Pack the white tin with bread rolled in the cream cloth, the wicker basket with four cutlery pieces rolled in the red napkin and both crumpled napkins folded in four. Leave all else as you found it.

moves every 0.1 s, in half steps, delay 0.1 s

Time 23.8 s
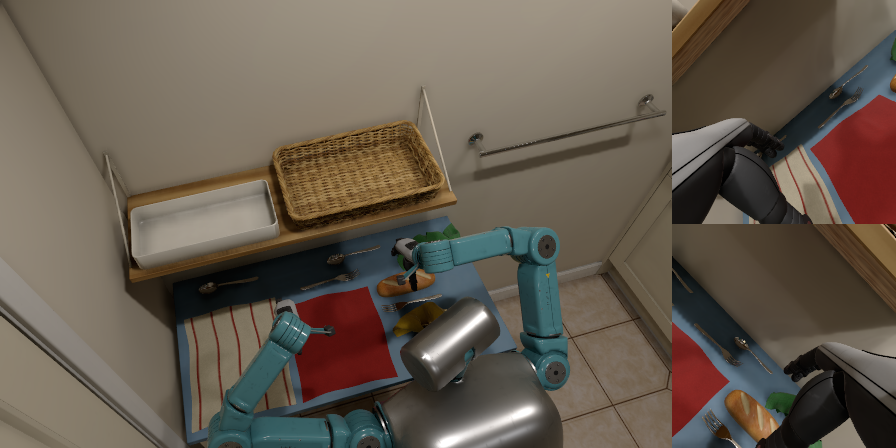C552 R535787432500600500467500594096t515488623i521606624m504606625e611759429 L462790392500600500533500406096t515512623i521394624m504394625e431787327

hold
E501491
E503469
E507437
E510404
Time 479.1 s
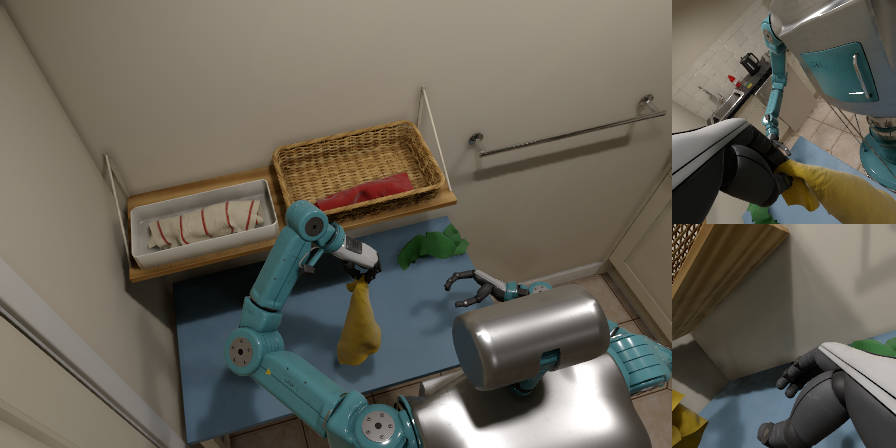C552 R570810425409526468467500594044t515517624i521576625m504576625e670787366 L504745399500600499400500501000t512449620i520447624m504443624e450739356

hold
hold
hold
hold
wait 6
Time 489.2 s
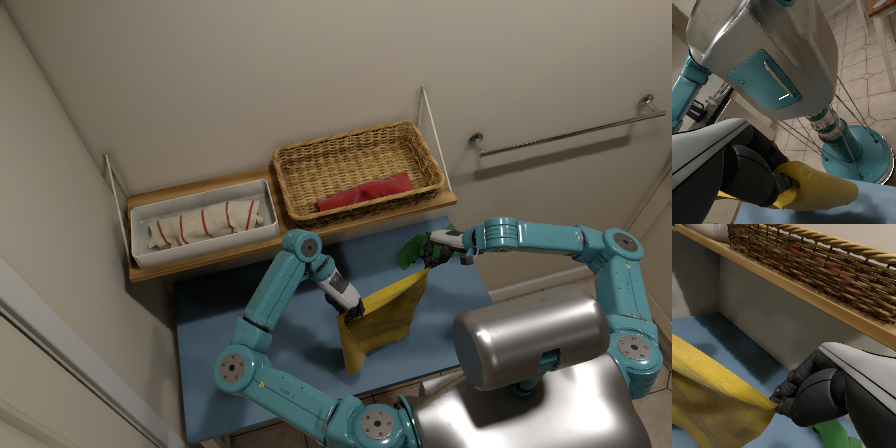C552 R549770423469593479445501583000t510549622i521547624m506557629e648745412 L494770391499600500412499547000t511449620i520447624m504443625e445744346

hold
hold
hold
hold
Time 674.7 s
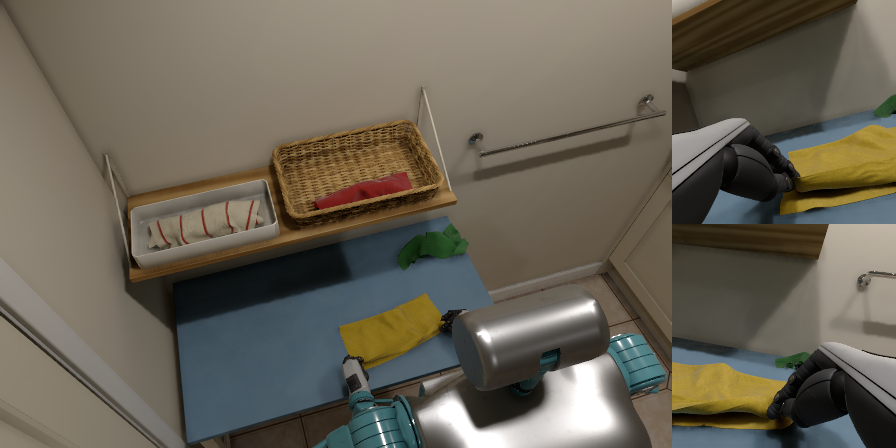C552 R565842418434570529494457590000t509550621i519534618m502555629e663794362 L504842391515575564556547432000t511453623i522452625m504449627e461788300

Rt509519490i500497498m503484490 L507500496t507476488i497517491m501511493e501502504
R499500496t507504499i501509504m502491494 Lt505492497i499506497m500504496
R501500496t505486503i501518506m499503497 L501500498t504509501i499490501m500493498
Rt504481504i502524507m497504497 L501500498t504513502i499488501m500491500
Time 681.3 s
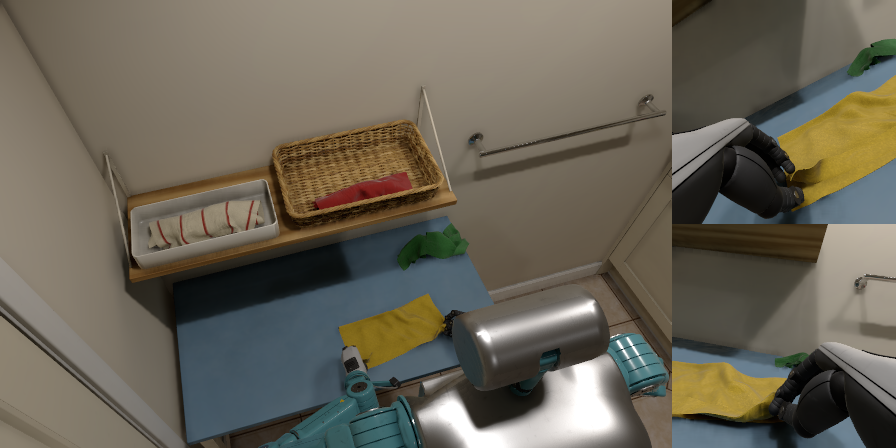C552 R567841414435570529494456590000t510549618i520538617m504565625e665793360 L503841391514595527544519412017t515469624i521437625m504437625e453781311

Rt523436501m500510500 L499500504491502502500
R502496501t522437501i501566507 L501500504496502501500
R504498501 L505502504
R506498500t501495498i501512498 L510506503
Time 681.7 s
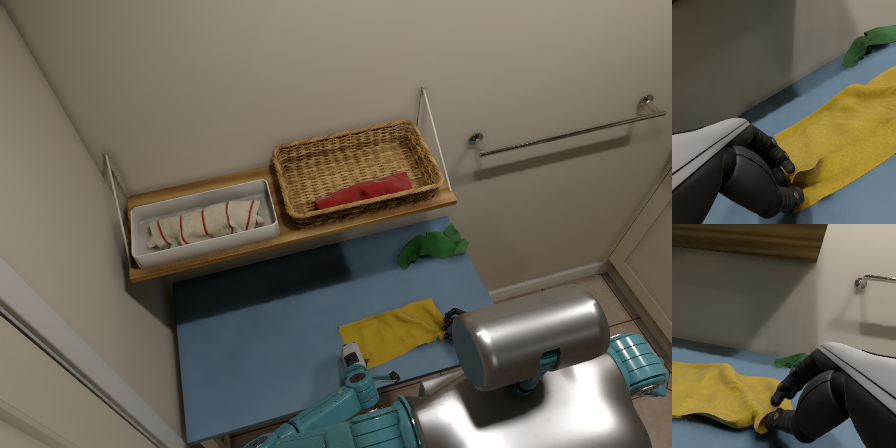C552 R567840414435570529494456590071t528497623i521592626m504575625e666792360 L503842391513597521542514410017t515469624i521437625m504437625e453781312

R510498501t488522503i500481501 L512508503
R512498501t487525502i500477501 L513508506
R514498502t491516500i500485500 L515506506
R514498502 L515502504
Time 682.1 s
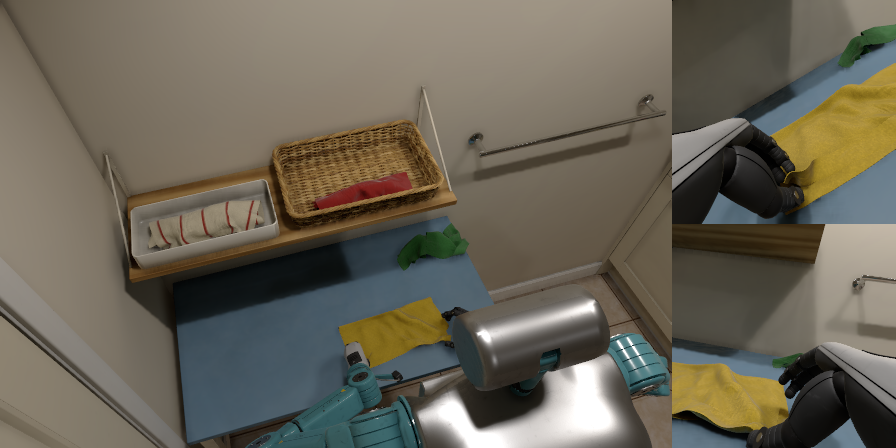C552 R570840414435570529494456590049t518513625i521579626m504575625e668791359 L506843392513597521542514410017t515469624i521437625m504437625e455783314

R514498502t498504500 L515502504
R514498502 L517502505
R512496503t500501500 L517500505
R509496505 L517500505
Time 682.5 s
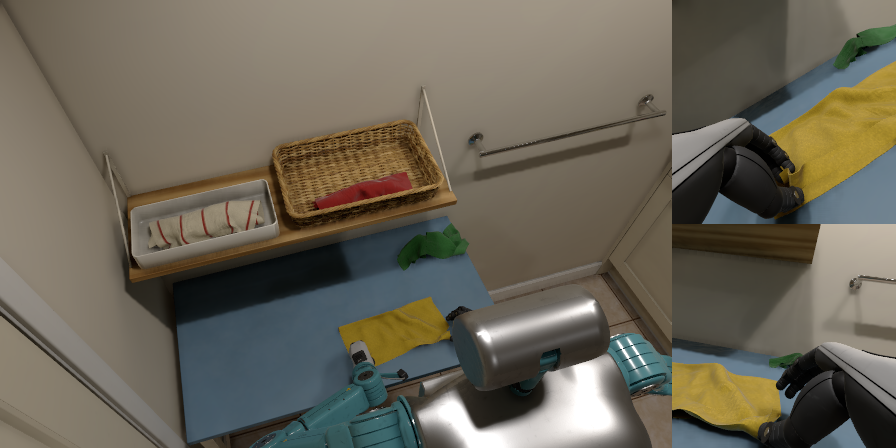C552 R572839414435570529494457590042t515518625i521575626m504575625e670789359 L509843393513597521542514410017t515469624i521437625m504437625e458785315

R509496505 L520500503
R512496503499498498500 L520500503
R512494503e513486514 L518500503
R509494505497498497500 L518500501
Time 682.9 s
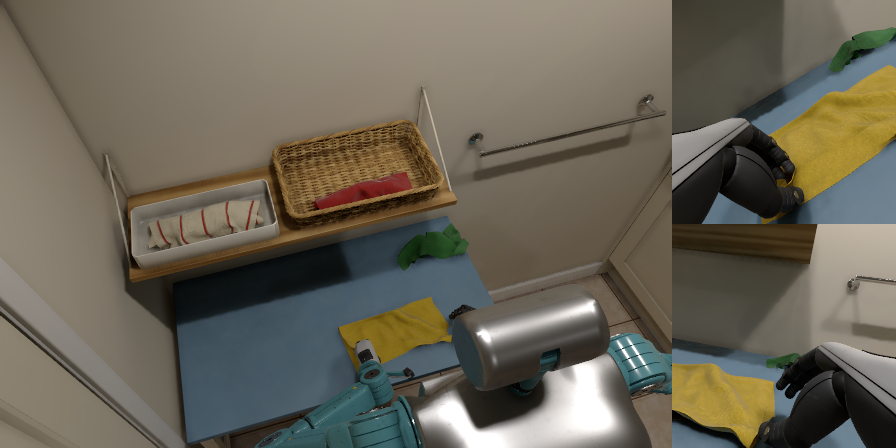C552 R575838415435571528493457590042t515519625i521575626m504575625e672787361 L513843394513597521542514410017t515469624i521437625m504437625e460788317

R509494505497498495500 L516500500
R509492505497498495500 L518500497
R510492503497498495500 L518500495
R509492505495496495500 L519500493
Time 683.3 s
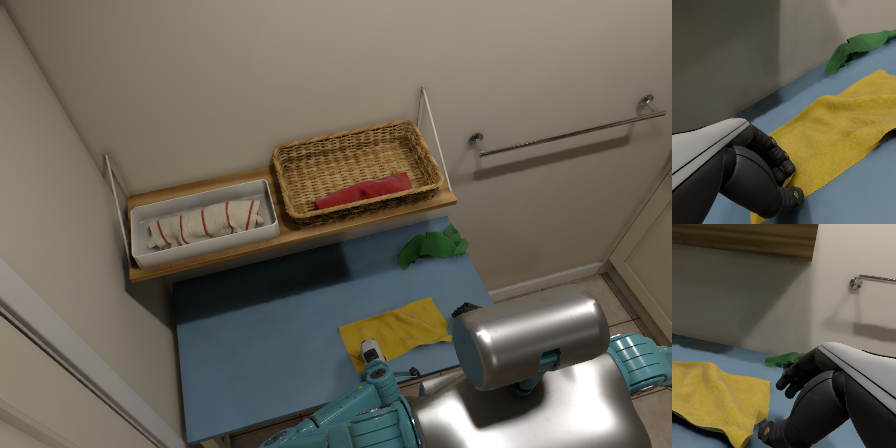C552 R577837416437573526490459591042t515519625i521575626m504575625e674785363 L517843394513597521542514410017t515469624i521437625m504437625e463790317

R509490505495496495500 L519500493e509506507
R511490505496496493500 L519500491
R509490505496496493500 L519500491
R509490505496496493500 L517500490
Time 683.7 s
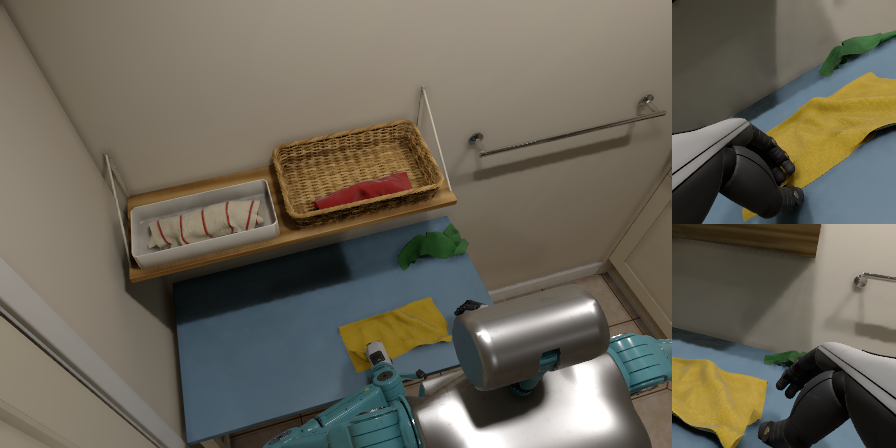C552 R579835417440577522486463592042t515519625i521575626m504575625e677781366 L521843392513597521542514410017t515469624i521437625m504437625e465791318

R509490505496496493500 L517500492
R509490507494496492500 L517500492
R509488505494494492500 L515500490
R509488505494494490500 L516498488
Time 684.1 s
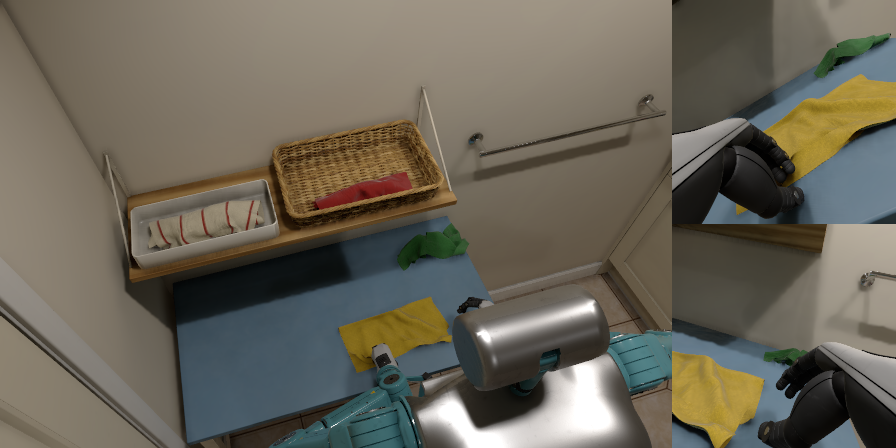C552 R581833418443581517481467592042t515519625i521575626m504575625e679776370 L524843390513597521542514410017t515469624i521437625m504437625e467793317

R509486505494494490500 L516498488
R509488505493496490500 L516498488
R509488507493496490500 L515496490
R507486504493494490500 L515496490
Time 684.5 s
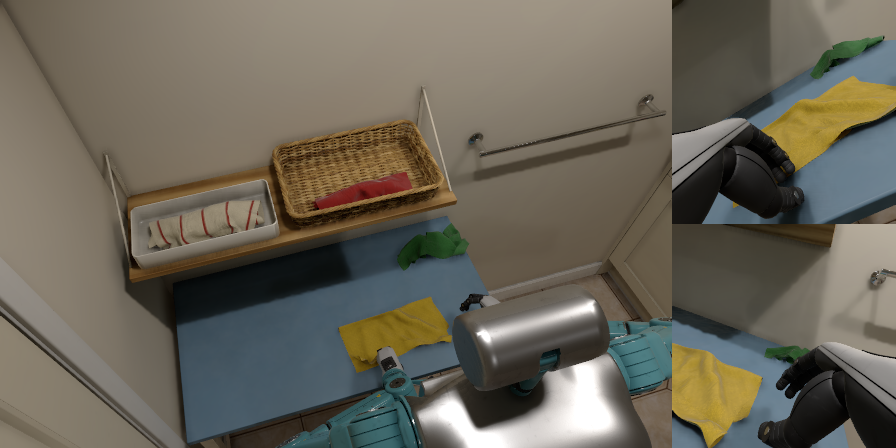C552 R583830419450586510475474593042t515519625i521575626m504575625e680771375 L528843387513597521542514410017t515469624i521437625m504437625e469795316

L510498493
R502496501499498498500
L501500498
hold
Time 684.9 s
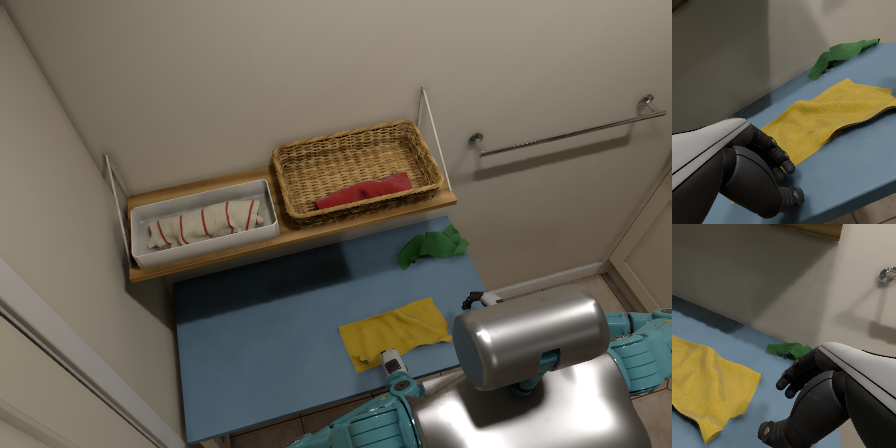C552 R584829419452587508472476593042t515519625i521575626m504575625e681769376 L529842386513597521542514410017t515469624i521437625m504437625e470795316

hold
R494502498499500498500 L494488500498508501500t500502500i500499500m500498500
R489504495497500495500 L487476501493516502500t500503500i500498500m500497500
R486504492496500493500 L483470501493522504500t500503500i500497500m500497500
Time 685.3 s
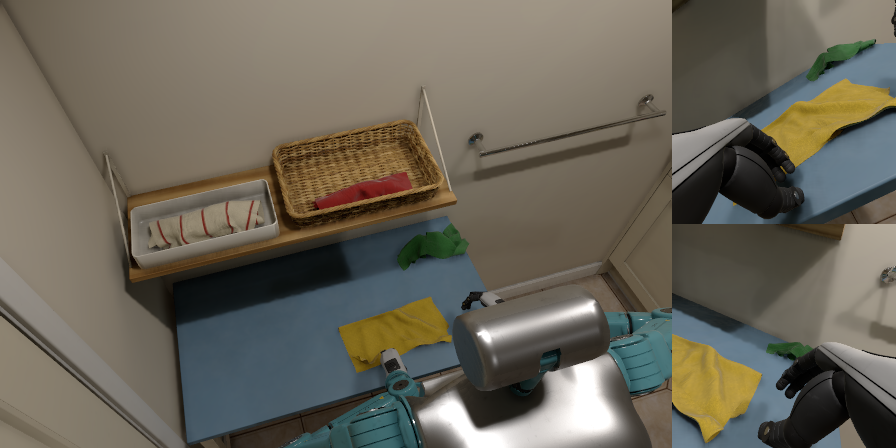C552 R583830418454588507472478593042t515519625i521575626m504575625e680770377 L528840386514597519537512408020t515471624i521436625m504436625e467793317

R486504492496498491500 L481470501493524504500t500503500m500498500e458466517
R486504492496498491500 L479474500492524506500i500498500m500498500e458462517
R484506491494500490500 L477480502492526506500t500502500i500498500m500497500
R482506491494500490500 L474490503494526507500t500502500i500498500m500498500
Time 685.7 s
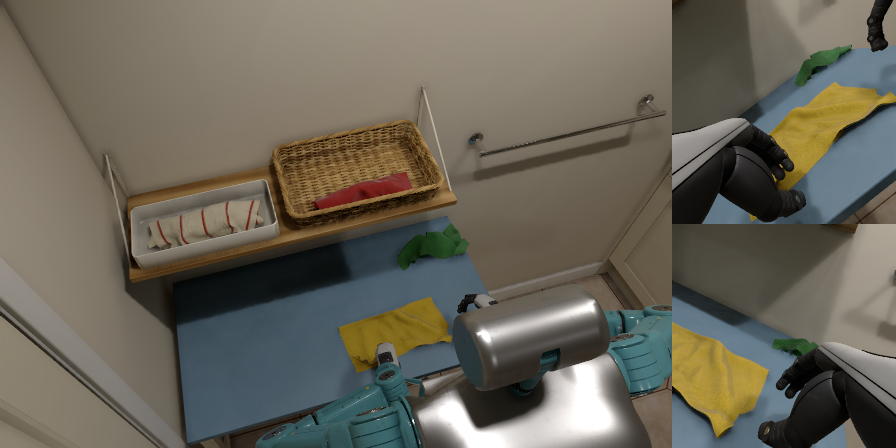C552 R580831416460591504470483594042t515519625i521575626m504575625e677771380 L524835386512599511519509402026t515474624i521433625m504433625e459786320

R478506488494500490500 L471496506494528507500t500503500i500498500m500498500
R478508488495500488500 L469500508494530507500
R478508488495498488500 L466500509496530507500i500498500m500498500
R478506490495498488500 L466502511496528507500
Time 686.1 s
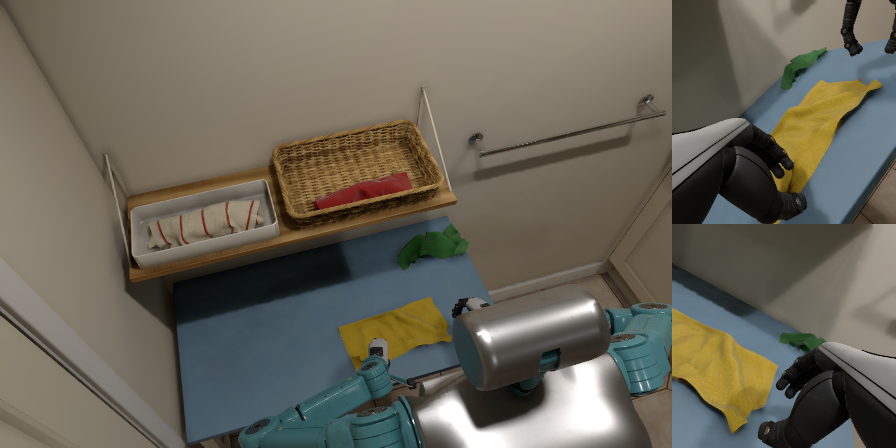C552 R576832414467594500468489594042t515519625i521575626m504575625e671774383 L517834387509599505498505400030t515476624i521431625m504430625e451777321

R480506488495500488500 L465502515496526507500t500501500i500498500
R482508489494500490500 L466500518496522507500m500499500
R482506491494500490500e472508519 L469500516496520507500
R484506491494500490500 L471502515498518506500
